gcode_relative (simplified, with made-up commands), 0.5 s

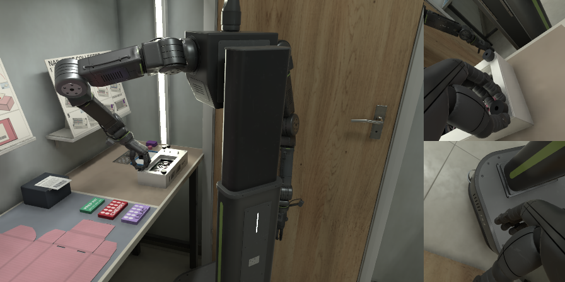R 0 -290 511, 28 -49 -82, -41 71 -57, 81, tips 13 -10 103, 18 89 104, 3 90 105, -11 90 102, -24 88 86. L 258 278 836, 1 -1 -100, 54 84 0, 13, tips 14 -26 104, 20 -51 105, 5 -52 105, -8 -34 52, -17 -34 47. Base. Camera -882 588 1400, 81 -46 -36, -48 -88 2

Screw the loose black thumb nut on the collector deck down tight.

T1 G91 G1 X0.3 Y-0.2 Z-0.1
T2 G91 G1 X0.7 Y-1.0 Z0.0 A0.1 B0.0 C-56.0 S0.1
T2 M100 (thumb) -0.6 -1.2 0.2
T2 M100 (ring) 0.1 0.1 -2.8
T2 M100 (little) -0.7 0.5 -2.7
